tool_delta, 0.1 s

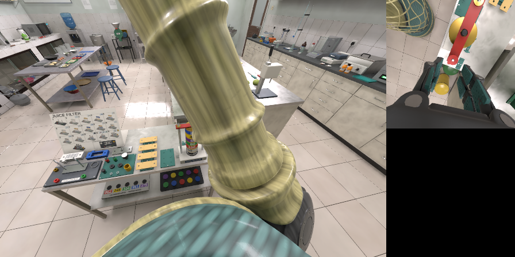R 82 424 569, 0 100 -1, -29 1 96, 44. Base. Head -41 44. Camera 803, 0 69 72, 100 0 0

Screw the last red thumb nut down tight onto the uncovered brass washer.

R485499503500500486500 B500500500
